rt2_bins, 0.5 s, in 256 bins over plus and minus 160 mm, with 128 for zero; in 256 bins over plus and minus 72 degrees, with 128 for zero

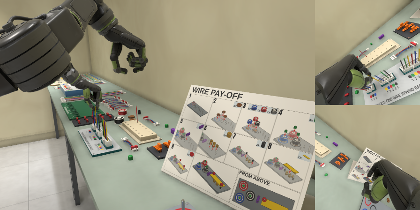R 502 -194 327, 0 0 -100, 100 0 0, 7, tips 17 31 107, 18 62 108, 7 44 74, -10 40 66, -21 39 60. L 494 255 138, 7 -1 -100, -100 1 -7, 0, tips 15 -37 124, 17 -52 126, 6 -44 71, -10 -41 63, -21 -39 57. Base. Camera 240 -896 424, 42 87 -24, 89 -45 -5

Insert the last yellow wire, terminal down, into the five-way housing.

0 128 128 128 128 128 128 235 128 128 128 128 128 128 128 128 128 128 128 128 128 128 128 129 128 122 128 126 128 255 128 128 128 128 128 128 128 128 128 128 128 128 128 128 128 128 128 128
